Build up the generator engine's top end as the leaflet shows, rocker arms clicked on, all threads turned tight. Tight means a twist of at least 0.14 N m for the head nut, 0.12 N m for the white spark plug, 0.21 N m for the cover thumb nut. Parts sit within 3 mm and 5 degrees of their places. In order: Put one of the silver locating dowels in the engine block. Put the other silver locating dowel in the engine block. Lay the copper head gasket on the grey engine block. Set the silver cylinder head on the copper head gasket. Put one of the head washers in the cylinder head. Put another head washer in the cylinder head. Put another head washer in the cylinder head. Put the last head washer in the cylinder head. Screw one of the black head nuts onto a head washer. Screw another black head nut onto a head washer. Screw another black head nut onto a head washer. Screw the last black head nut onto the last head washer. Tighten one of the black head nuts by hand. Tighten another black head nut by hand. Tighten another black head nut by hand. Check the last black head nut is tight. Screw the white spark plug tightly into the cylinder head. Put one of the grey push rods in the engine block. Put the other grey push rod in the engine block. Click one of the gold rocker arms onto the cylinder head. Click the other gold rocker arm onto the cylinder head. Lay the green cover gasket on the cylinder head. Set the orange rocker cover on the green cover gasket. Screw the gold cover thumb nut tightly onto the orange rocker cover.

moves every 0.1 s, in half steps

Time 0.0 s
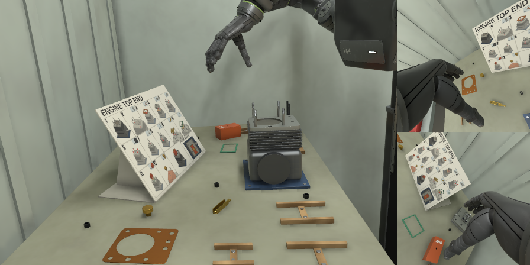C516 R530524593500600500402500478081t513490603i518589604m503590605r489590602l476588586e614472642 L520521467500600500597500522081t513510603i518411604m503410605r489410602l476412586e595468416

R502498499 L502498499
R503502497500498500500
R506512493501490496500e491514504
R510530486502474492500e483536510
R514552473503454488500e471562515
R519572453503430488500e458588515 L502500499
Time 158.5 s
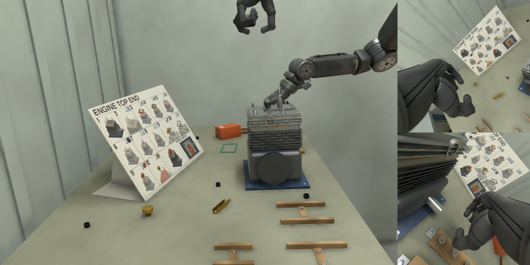C516 R561580547496600499400496491015t514519590i514557591m506537562r491533555l482533550e659532564 L533504447500600500591500458014t514479591i514442591m505463563r492467556l482467550e574471364

R505618526502498494500
R505586520502498494500
R503552511
hold
hold
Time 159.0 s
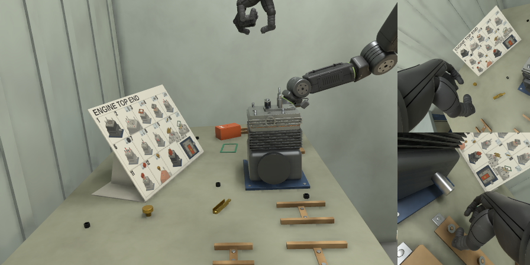C516 R562597551500600500400500490016t514520590i514559591m505537562r491534556l482533550e656534561 L533504447500600500591500458014t514479591i514442591m505463563r492467556l482467550e574471364

hold
hold
R502512501
R501526502
R501540502499502502500
R501546502
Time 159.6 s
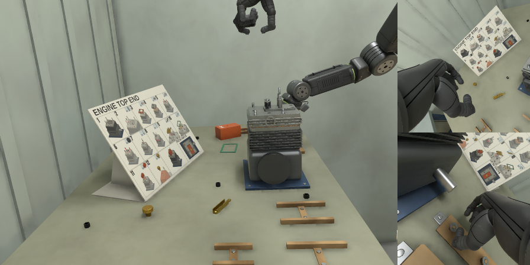C516 R562601551500600500400500490016t514520590i514559591m505537562r491534556l482533550e655534559 L533504447500600500591500458014t514479591i514442591m505463563r492467556l482467550e574471364

R502544501
R502536501
R502524501502500501500
hold
hold
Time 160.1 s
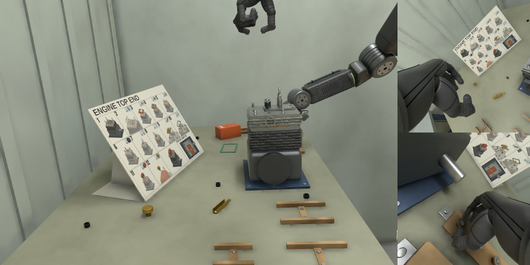C516 R562608551500600500400500491016t514520590i514559591m505537562r491534556l482533550e654535557 L533504447500600500591500458014t514479591i514442591m505463563r492467556l482467550e574471364

hold
hold
Rt500505500i500496500
hold
Ri500496500
Ri500495500
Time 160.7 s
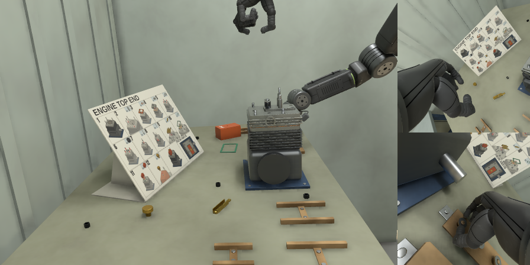C516 R562608551500600501400500491010t514524590i514556591m505537562r491534556l482533550e653536557 L533504447500600500591500458014t514479591i514442591m505463563r492467556l482467550e574471364

Rt500501500
Rt500502500i500495500
Rt500502500i500495500
Rt500499500i500499500
Rt501502499i501497498m500500499r500500499l500500499
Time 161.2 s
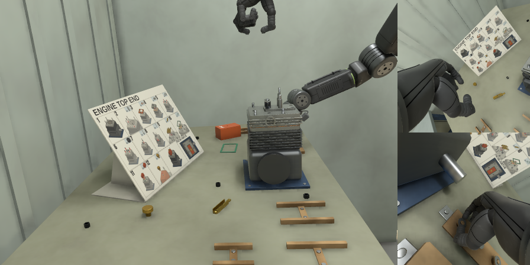C516 R562608551500600501400500491006t514525591i515551592m505537562r491534556l482533550e653535557 L533504447500600500591500458014t514479591i514442591m505463563r492467556l482467550e574471364

Rt501503498i501497497m500500497r500500497l501500498
Rt501504499i501495498
Rm500500497l501500498
Rt500504499m500500497r500500498l500500498
Rr500500498
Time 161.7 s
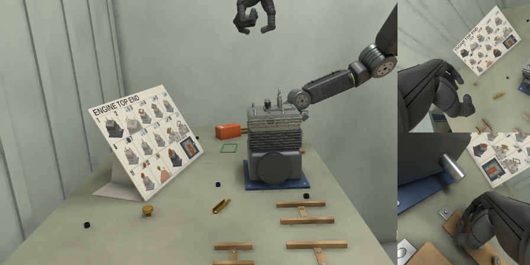C516 R562608551500600500400500491006t515525590i515551592m505537558r491534552l482533548e653535557 L533504447500600500591500458014t514479591i514442591m505463563r492467556l482467550e574471364

Rm500500497r500500498l500500498
Rt499503499i500497498r500501498
Rt499502499m500500499l500501498
R502490501t500502499m500500501l500501499
R502474501
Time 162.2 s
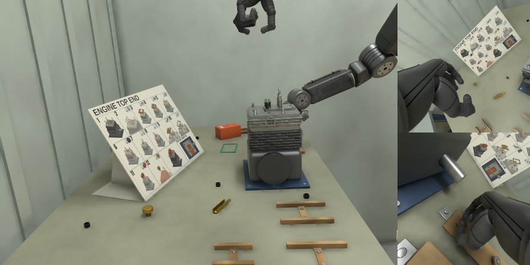C516 R562607551500600500400500491006t514525590i515551591m505537556r492534550l482534545e654535557 L533504447500600500591500458014t514479591i514442591m505463563r492467556l482467550e574471364

R502448501r500500501l501500501
R502418501
R502386501
R502360499
R502342499
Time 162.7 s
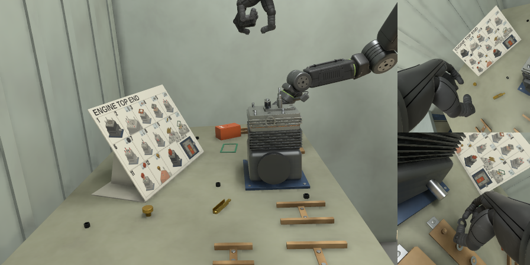C516 R561591551499600501400499491006t515525591i515551591m505537556r492534551l482534546e658533562 L533504447500600500591500458014t514479591i514442591m505463563r492467556l482467550e574471364

R504334499t500503499
R504330501t500504499i501496499r500500499e494452550
R504330499m500500499r500501499l500500499
R502332492498498499500t500505498r500501498
R501340475498494499500i500495498l500500498e464436548
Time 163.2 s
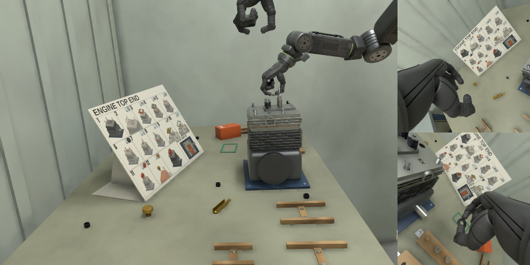C516 R561558551499600501400499491006t514525591i515551592m505537556r492535550l482534545e657524571 L533504447500600500591500458014t514479591i514442591m505463563r492467556l482467550e574471364

R499364446499484498500m500501499e451426549
R497398408501474498500i501495498l500501499e439424541
R493434376501464498500e428436521
R491464352498456499500e417452500
R489484339498452499500e410468481
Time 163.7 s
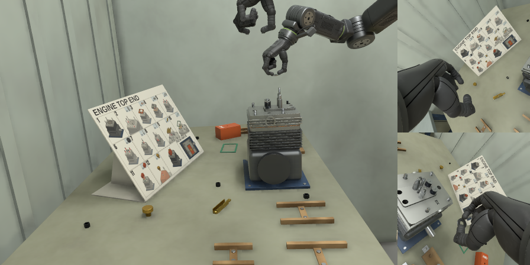C516 R560538530499600501404500471006t514525591i515551592m505538555r492535549l482535544e645511578 L533504447500600500591500458014t514479591i514442591m505463563r492467556l482467550e574471364

R488496333498450499500e405486461
R489500331498450499500
R488504333500452500500
R492520350500458500500
R494546380500466500500
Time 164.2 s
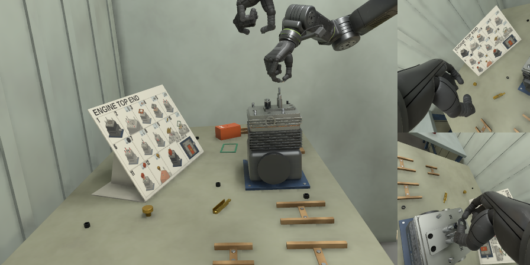C516 R558540498500600501418501442006t514525591i516551592m505538555r492535549l482535544e627511567 L533504447500600500591500458014t514479591i514442591m505463563r492467556l482467550e574472364

R498564418498476499500
R500566454
R502552480
R502530492499496502500
R502514499
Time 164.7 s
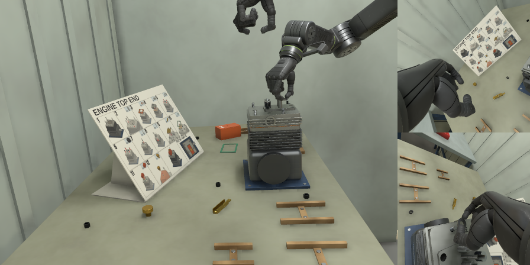C516 R557550490500600500424500435006t514525591i516551592m505538555r492535549l482535544e625516560 L533504447500600500591500458014t514479591i514442591m505463563r492467556l482467550e574471364

hold
hold
hold
hold
R503508505500502500500
R500518508
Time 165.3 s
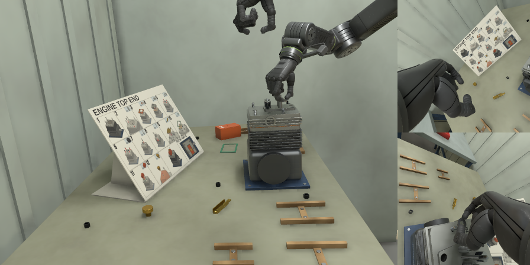C516 R557551490500600500424500435006t514525591i516551592m505538555r492535549l482535544e625517560 L533504447500600500591500458014t514479591i514442591m505463563r492467556l482467550e574472364

R500526506
R501526504
R501522502
R504520501
R504518501
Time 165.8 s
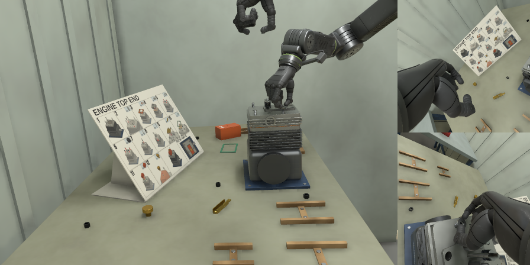C516 R557556491500600500423500436006t514525591i516551592m505538555r492535549l482535544e626518559 L533504447500600500591500458014t514479591i514442591m505463563r492467556l482467550e574472364

R504516501
R502514501
R502514501
Rt501505498
hold
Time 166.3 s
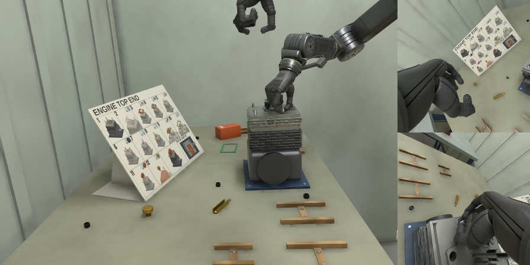C516 R557559491500600500423500436006t514525591i516551592m505538555r492535549l482535544e627520559 L533504447500600500591500458014t514479591i514442591m505463563r492467556l482467550e574472364

hold
hold
Rt501503499i500497498
Rt500501500i500499500
Rt500499500i500501500
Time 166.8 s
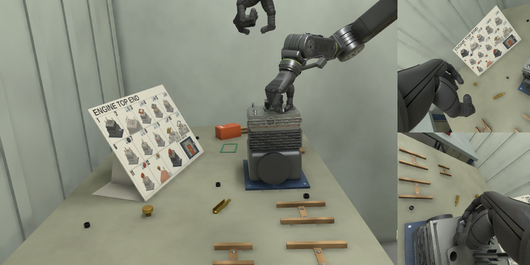C516 R557559491500600500423500436007t515525591i515551592m505538555r492535549l482535544e627520559 L533504447500600500591500458014t514479591i514442591m505463563r492467556l482467550e574472364

Ri500502500
Rt500497500i500503500
Rt499495500i499507500m500499503r500499502l500499502
Rt499497500m500500505r500498503
Rm500499506r500498503
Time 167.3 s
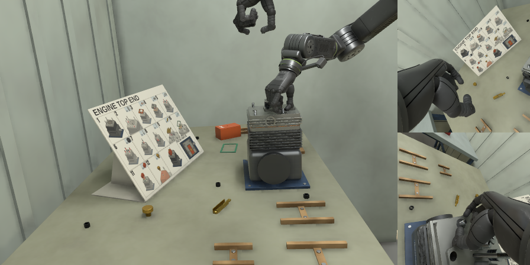C516 R557559491500600500423500436014t514521591i515557592m505537558r492534551l482534546e627520559 L533504447500600500591500458014t514479591i514442591m505463563r492467556l482467550e574472364

Rr500498503l501498503
Rm500500503r500500502l501499503
Ri500500499r500500502l501499502
Rm500500501l500500502
Rr500500501
Rr500501501
hold
R504496501t500499499i500501500r500501501
R504484501
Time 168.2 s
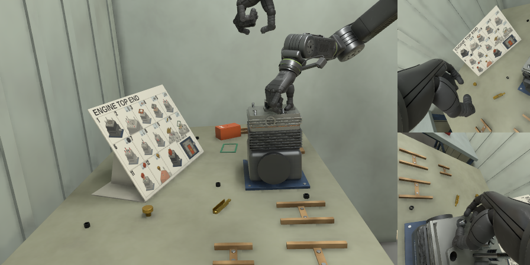C516 R557559491500600500423500436014t514521591i514558591m505537562r492534555l482533550e627520559 L533504447500600500591500458014t514479591i514442591m505463563r492467556l482467550e574472364

R504464501t500499500
R502434501
R502408501
R503386511
R505378526498502499500e477430537
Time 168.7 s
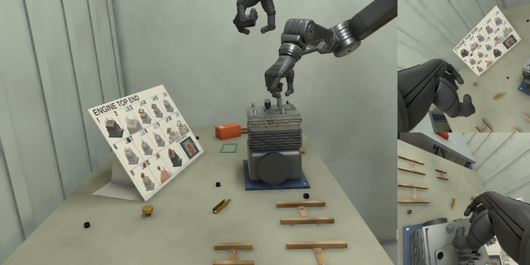C516 R557546491500600500423500436015t514520591i514559591m505537562r492534555l482533550e624515561 L533504447500600500591500458014t514479591i514442591m505463563r492467556l482467550e574472364

R510398561498506499500e498424558
R513426595500510500500e528432572
R516458629500512500500
R516478650500514500500
R518490661500516500500
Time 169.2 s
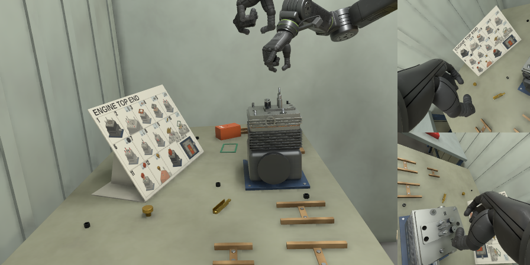C516 R558532510500600500419500441015t514520591i514559591m505537562r492534555l482533550e630503574 L533504447500600501591500458014t514479591i514442591m505463563r492467556l482467550e574471364

R517498663500516500500
R517508656500516500500
R517524642501514498500
R513558616502512499500
R510594590502510501500
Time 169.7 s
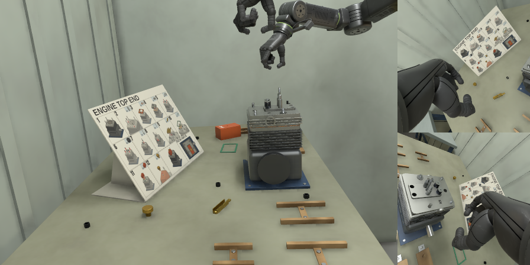C516 R561535539500600499414500449015t514520591i514559591m505537562r492534555l482533550e647500584 L533504447500600500591500458014t514479591i514442591m505463563r492467556l482467550e574471364

R508626569502508501500
R508644560502506501500
R508652554502506501500
R508656552502506501500
R508658552502506501500
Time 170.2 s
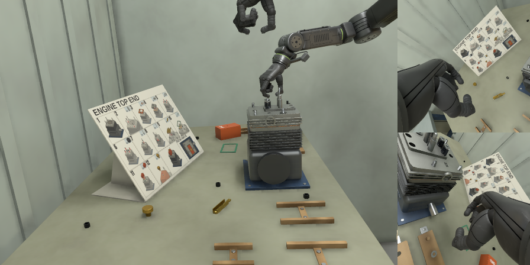C516 R561563552500600500412500453015t514520591i514559591m505537562r492534555l482533550e653509582 L533504447500600500591500458014t514479591i514442591m505463563r492467556l482467550e574471364

R508658552502506501500
R507652548
R507638543501506502500
R507610535
R506578524
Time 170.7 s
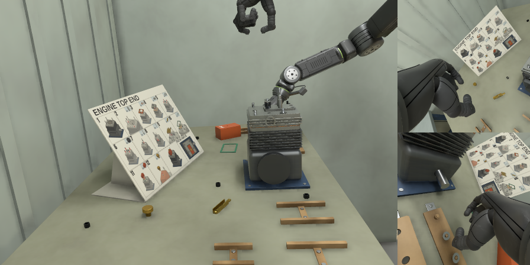C516 R562592562500600500410500456015t514520591i514559591m505537562r492534555l482533550e651519574 L533504447500600500591500458014t514479591i514442591m505463563r492467556l482467550e574471364

R504546514502502501500
hold
R501508502
hold
hold
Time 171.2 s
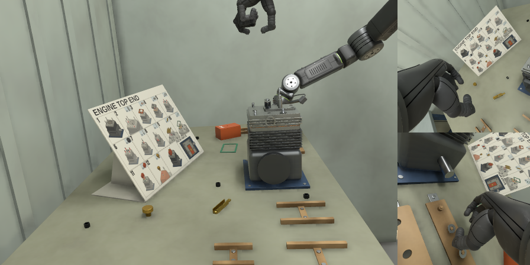C516 R563598564500600500410500457015t514520591i514559591m505537562r492534555l482533550e649521572 L533504447500600500591500458014t514479591i514442591m505463563r492467556l482467550e574471364

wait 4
R501498498
hold
hold
R502510499
R502524501
R504540501498500499500
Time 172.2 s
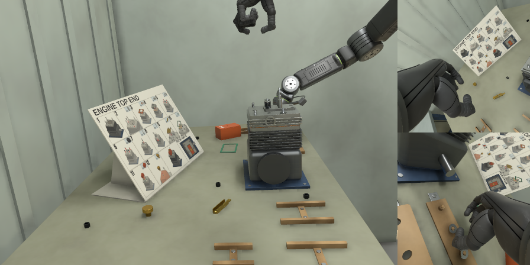C516 R562600564500600500410500457015t514520591i514559591m505537562r492534555l482533550e649522571 L533504447500600500591500458014t514479591i514442591m505463563r492467556l482467550e574471364

R504546501
R502544501
R502536501
R502524499
hold
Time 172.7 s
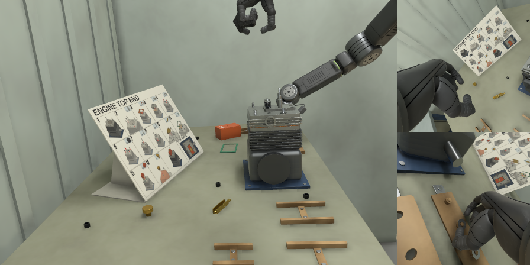C516 R562608564500600499410500457015t514520591i514559591m505537562r492534555l482533550e645526566 L533504447500600500591500458014t514479591i514442591m505463563r492467556l482467550e574471364

hold
hold
R502498501
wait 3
Rt500505500i500495500
hold
Ri500495500
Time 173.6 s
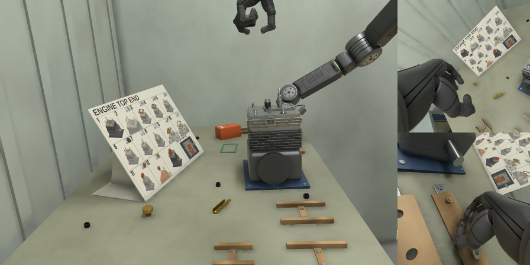C516 R562608564500600500410500457011t514523591i514556591m505537562r492534555l482533550e645526565 L533504447500600500591500458014t514479591i514442591m505463563r492467556l482467550e574471364

Rt501502500i501495500
Ri501495500
Rt500502500i500495500
Rt500503500i500499500
Rt500501499i500499499
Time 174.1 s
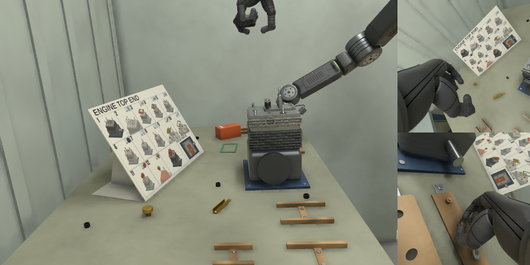C516 R562608564500600500410500457006t514525591i515551592m505537562r492534555l482533550e645526565 L533504447500600500591500458014t514479591i514442591m505463563r492467556l482467550e574471364

Rt501503498i501496498m500500497r500500497l500500498
Rl501500498
Rt500504498i501495498
Rt500505498m500500497r500500498l501500498
Rr500500498
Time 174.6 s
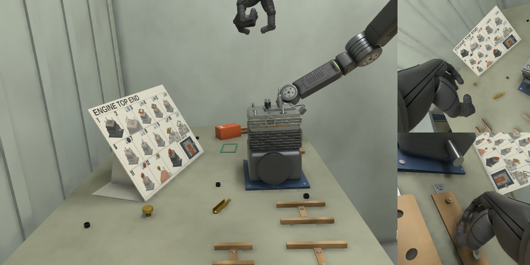C516 R562608564500600500410500457006t515525591i515550591m505537559r492534552l483533548e645526565 L533504447500600500591500458014t514479591i514442591m505463563r492467556l482467550e574471364

Rm500500497r500500498l500500498
hold
Rm500500498r500500498l500501498
hold
R502490499
R502474499
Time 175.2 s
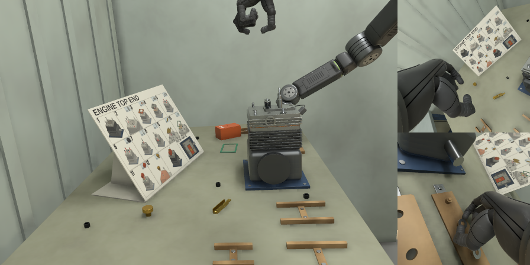C516 R563608564500600500410500457006t515525591i515550591m505537555r492534549l482534544e645526566 L533504447500600500591500458014t514479591i514442591m505463563r492467556l482467550e574471364

R502446494m500501499r499501499l500501499
R500416484500502500500
R499388473500504500500
R500362463500506500500e533442559
R499346458500508500500
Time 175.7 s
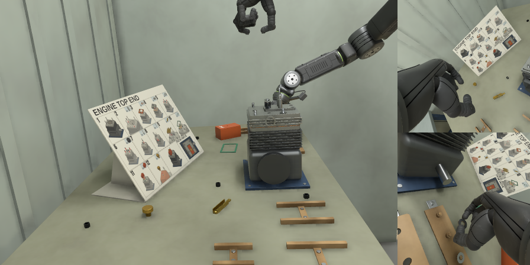C516 R562591560500600500409500459007t515525591i515550591m505538554r491535548l482534544e651519574 L533504447500600500591500458014t514479591i514442591m505463563r492467556l482467550e574471364

R500338454
R500336454498506499500
R500338456498506499500
R499356452498508499500
R498388441500510500500
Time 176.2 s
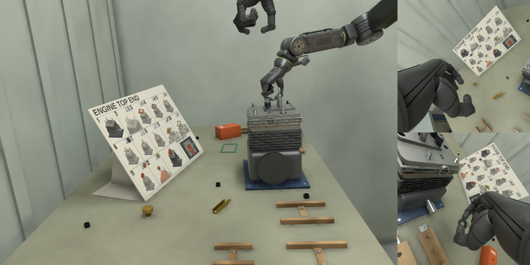C516 R562560552500600500407500463007t515525591i515550591m505538554r491535548l482534544e654509582 L533504447500600500591500458014t514479591i514442591m505463563r492467556l482467550e574471364

R496426416500514500500
R492460386500518500500
R490482364500520500500
R489492354500522500500
R491496369499520502500
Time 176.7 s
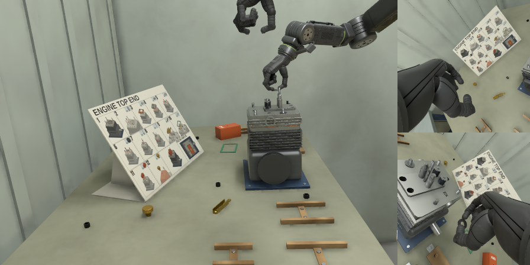C516 R560551530501600501403501474007t515525591i515550591m505538554r491535548l482534544e645513577 L533504447500600500591500458014t514479591i514442591m505463563r492467556l482467550e574471364

R494496396498516501500
R498498431498510501500e464518467
hold
R502498486
hold
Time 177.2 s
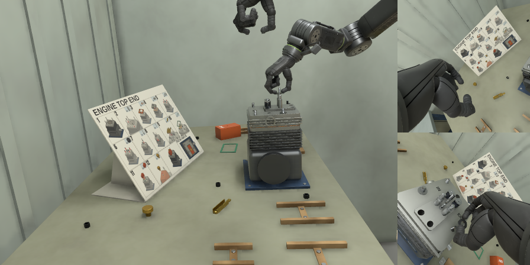C516 R559551516500600500402500482007t515525591i515550591m505538554r491535548l482534544e638517570 L533504447500600500591500458014t514479591i514442591m505463563r492467556l482467550e574472364

hold
hold
R501508502
R501520504
R502526507
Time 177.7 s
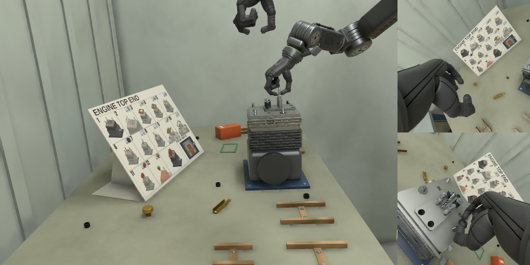C516 R559552516500600500402500481007t515525591i515550591m505538554r491535548l482534544e638517570 L533504447500600500591500458014t514479591i514442591m505463563r492467556l482467550e574472364

R503528505
R503524503
R502520501
R502518501502502501500
R502516501
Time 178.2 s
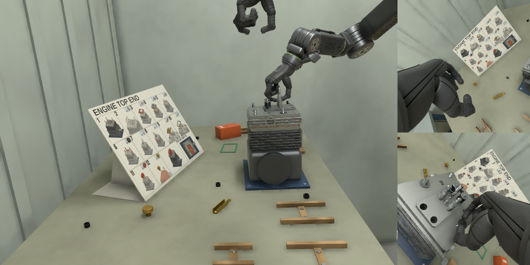C516 R559557516500600500402500482007t515525591i515550591m505538554r491535548l482534544e640519569 L533504447500600500591500458014t514479591i514442591m505463563r492467556l482467550e574472364

R502516501
R504516501500500500500
hold
hold
hold
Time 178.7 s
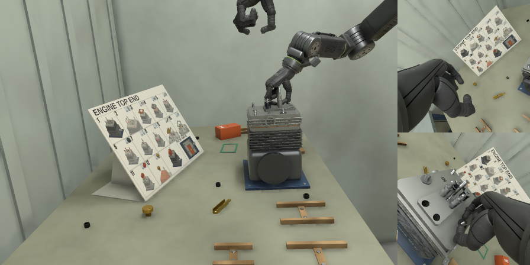C516 R559559517500600500402500482007t515525591i515550591m505538554r491535548l482534544e640520569 L533504447500600500591500458014t514479591i514442591m505463563r492467556l482467550e574472364

R502500501
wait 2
Rt500504498i500497499r500501500
Rt500501500i500499500r500501500
Rt500499500i500501500r500499500
Rt500498500r500499500
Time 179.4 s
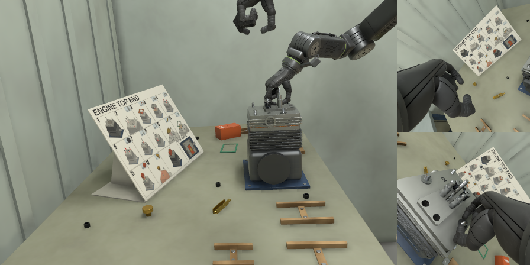C516 R559560517500600500402500482007t515525591i515551592m505538554r491535548l482534544e640520569 L533504447500600500591500458014t514479591i514442591m505463563r492467556l482467550e574472364

Rt500497500i500503500
Rt499496500i499507500m500499503r500500502l500500502
Rt500498500m500499505r500498503l500499503
Rm500499506r500499505l500499502
Rm500500505l501498503
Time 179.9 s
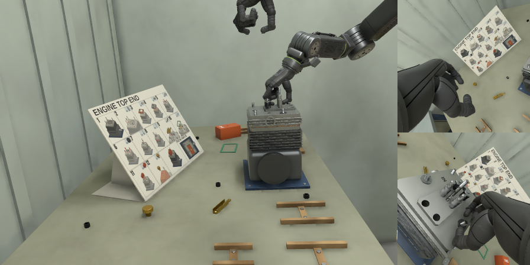C516 R559560516500600500402500482014t514521591i514558592m505536559r492533552l482534546e640520569 L533504447500600500591500458014t514479591i514442591m505463563r492467556l482467550e574472364

Rr500501503
Rr500500502
Rm500500501l500500501
Rr500500501l500500501
hold
Rl500500501
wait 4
R504500501
hold
hold
R504484501t500499500i500501500
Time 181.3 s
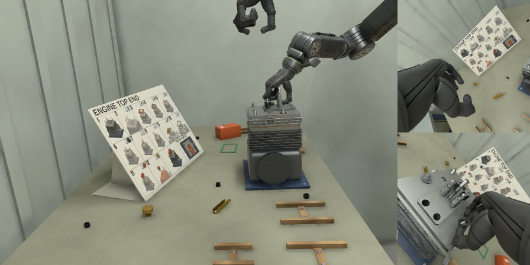C516 R559560517500600500402500482014t514521591i514558592m505536562r492533555l482532549e640520569 L533504447500600500591500458014t514479591i514442591m505463563r492467556l482467550e574472364

R503470503
R504466516500502500500
R505474533500506500500
R507484564500514500500
R511490596500520500500
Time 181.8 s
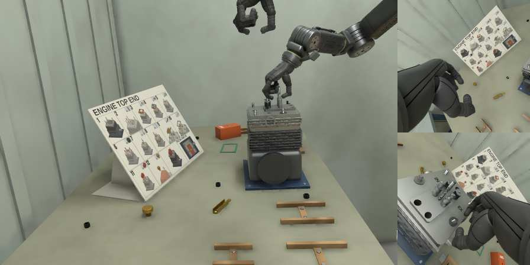C516 R559555521500600500401500485015t514520591i514559592m505536562r492533555l482532549e642518571 L533504447500600501591500458014t514479591i514442591m505463563r492467556l482467550e574472364

R513496624500526500500
R516498644500530500500
R516500650500532500500e560464544
R517506648500532500500
R514524630500528500500
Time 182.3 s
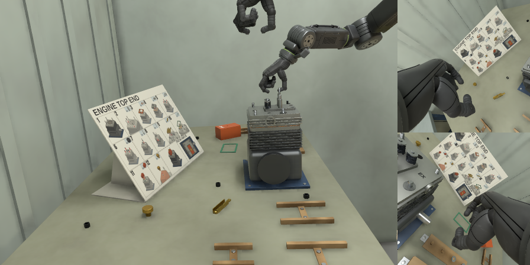C516 R561555545500600500400500502015t514520591i514559592m505536562r492533555l482532549e653512580 L533504447500600500591500458014t514479591i514442591m505463563r492467556l482467550e574471364

R512552607500522500500
R509586586502518501500
R509616571502514501500
R509636565502514501500
R508642560501512502500
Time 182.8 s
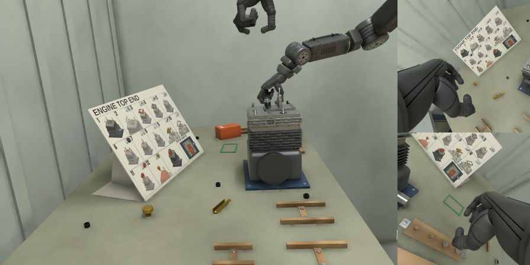C516 R563572566501600500402501517015t514520591i514559592m505537562r492533555l482532549e658515579 L533504447500600500591500458014t514479591i514442591m505463563r492467556l482467550e574471364

R509638557501512502500
R509624550502510501500
R508600540502510501500
R505572526
R503542513
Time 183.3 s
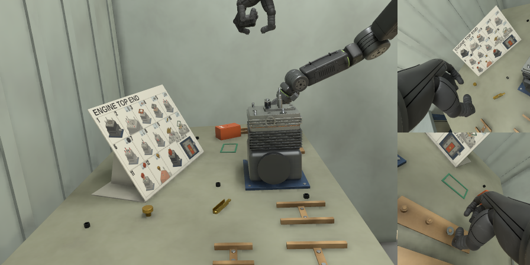C516 R564595576500600500403500524015t514520591i514559592m505537562r492533555l482532549e655522573 L533504447500600500591500458014t514479591i514442591m505463563r492467556l482467550e574471364

R503520505
hold
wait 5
R501498498
hold
hold
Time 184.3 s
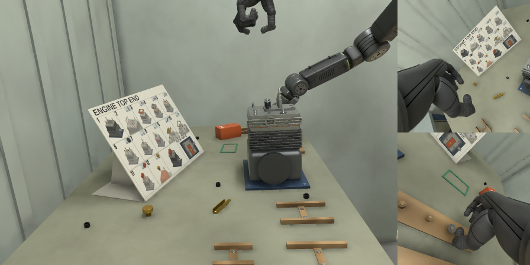C516 R564598577500600500403500525015t514520591i514559592m505537562r492533555l482532549e655523572 L533504447500600500591500458014t514479591i514442591m505463563r492467556l482467550e574471364

hold
R500512500
R501524502
R501540504
R501546504498502499500
R501544504
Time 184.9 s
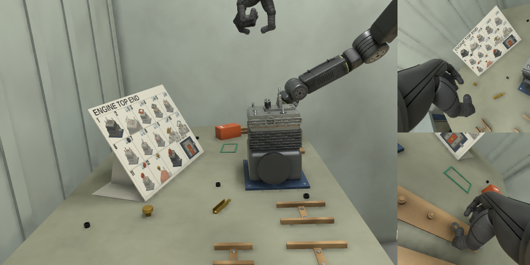C516 R563603577500600500403500525015t514520591i514559592m505537562r492533555l482532549e653525570 L533504447500600500591500458014t514479591i514442591m505463563r492467556l482467550e574471364

R501536502
R502522501
hold
hold
hold
